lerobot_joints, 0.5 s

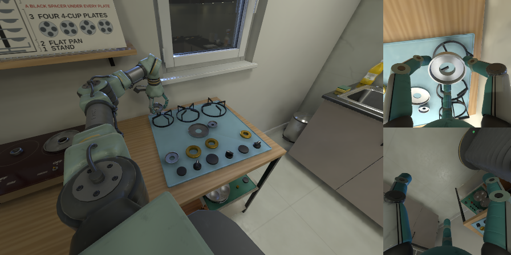R joints 123 65 -89 122 -114 139 98, 346 -319 303, 0 0 -100, 0 100 0, 142, tips 0 -82 147, 71 41 147, -71 41 147. L joints 88 84 -81 67 -139 115 40, 365 724 131, -2 14 -99, -12 98 14, 69, tips 0 43 146, 37 -21 146, -37 -21 146. Torso joints 375. Base. Head 50 40. Camera 85 66 559, 48 59 -65, 77 -64 -1
{"right_j1.pos": 123.4, "right_j2.pos": 65.1, "right_j3.pos": -88.7, "right_j4.pos": 121.8, "right_j5.pos": -113.8, "right_j6.pos": 139.2, "right_j7.pos": 98.3, "right_grip.pos": 100, "right_thumb_x.pos": 0.0, "right_thumb_y.pos": -81.8, "right_thumb_z.pos": 146.7, "right_index_x.pos": 70.7, "right_index_y.pos": 40.8, "right_index_z.pos": 146.7, "right_middle_x.pos": -70.7, "right_middle_y.pos": 40.8, "right_middle_z.pos": 146.7, "left_j1.pos": 87.7, "left_j2.pos": 84.4, "left_j3.pos": -81.2, "left_j4.pos": 66.7, "left_j5.pos": -138.7, "left_j6.pos": 115.0, "left_j7.pos": 40.2, "left_grip.pos": 49, "left_thumb_x.pos": 0.0, "left_thumb_y.pos": 43.1, "left_thumb_z.pos": 146.4, "left_index_x.pos": 37.0, "left_index_y.pos": -21.0, "left_index_z.pos": 146.4, "left_middle_x.pos": -36.8, "left_middle_y.pos": -20.6, "left_middle_z.pos": 146.5, "t1.pos": 374.9, "forward.pos": 0.0, "left.pos": 0.0, "turn_left.pos": 0.0, "pan.pos": 50.4, "tilt.pos": 40.1}

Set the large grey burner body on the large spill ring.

{"right_j1.pos": 122.9, "right_j2.pos": 64.7, "right_j3.pos": -89.5, "right_j4.pos": 120.3, "right_j5.pos": -114.5, "right_j6.pos": 138.7, "right_j7.pos": 97.4, "right_grip.pos": 100, "right_thumb_x.pos": 0.0, "right_thumb_y.pos": -81.8, "right_thumb_z.pos": 146.7, "right_index_x.pos": 70.7, "right_index_y.pos": 40.8, "right_index_z.pos": 146.8, "right_middle_x.pos": -70.7, "right_middle_y.pos": 40.8, "right_middle_z.pos": 146.8, "left_j1.pos": 87.6, "left_j2.pos": 83.3, "left_j3.pos": -81.3, "left_j4.pos": 65.9, "left_j5.pos": -138.8, "left_j6.pos": 115.1, "left_j7.pos": 40.4, "left_grip.pos": 39, "left_thumb_x.pos": 0.0, "left_thumb_y.pos": 25.3, "left_thumb_z.pos": 142.6, "left_index_x.pos": 14.6, "left_index_y.pos": -7.5, "left_index_z.pos": 140.1, "left_middle_x.pos": -14.6, "left_middle_y.pos": -7.0, "left_middle_z.pos": 140.0, "t1.pos": 374.9, "forward.pos": -126.9, "left.pos": 22.2, "turn_left.pos": 8.5, "pan.pos": 50.5, "tilt.pos": 40.1}
